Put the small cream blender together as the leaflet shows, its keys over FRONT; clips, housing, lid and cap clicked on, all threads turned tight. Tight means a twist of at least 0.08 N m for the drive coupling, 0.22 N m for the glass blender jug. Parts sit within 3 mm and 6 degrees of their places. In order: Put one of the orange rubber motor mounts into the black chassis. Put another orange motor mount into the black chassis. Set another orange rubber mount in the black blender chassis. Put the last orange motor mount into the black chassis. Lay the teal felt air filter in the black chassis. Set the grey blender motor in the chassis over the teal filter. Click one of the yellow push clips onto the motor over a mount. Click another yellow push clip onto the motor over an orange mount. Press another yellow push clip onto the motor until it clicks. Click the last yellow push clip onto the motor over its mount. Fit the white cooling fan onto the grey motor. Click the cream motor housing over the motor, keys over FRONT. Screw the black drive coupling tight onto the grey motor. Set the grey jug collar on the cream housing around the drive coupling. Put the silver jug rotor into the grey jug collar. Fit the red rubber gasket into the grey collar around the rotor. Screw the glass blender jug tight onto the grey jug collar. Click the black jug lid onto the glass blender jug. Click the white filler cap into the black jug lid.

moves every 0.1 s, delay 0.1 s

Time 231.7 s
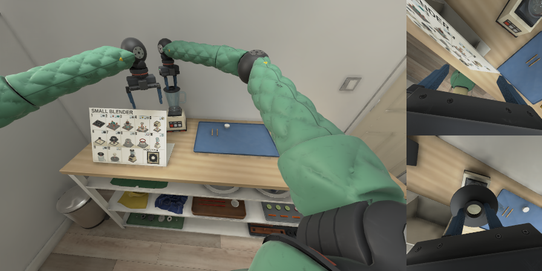C538 R449577467500600500582500557044e549528386 L434573398500600500590500543110e355543302

R499513498
R499514498
hold
hold
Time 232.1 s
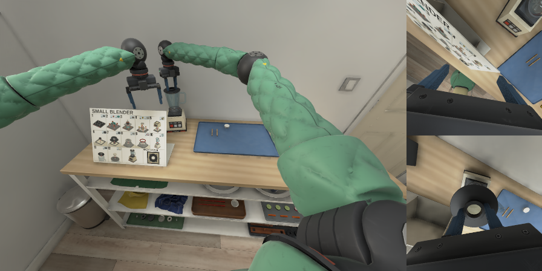C538 R448577468500600500582500557044e548529387 L434573398500600500590500543110e355544304

hold
hold
R499505498
R499498498
R499497498
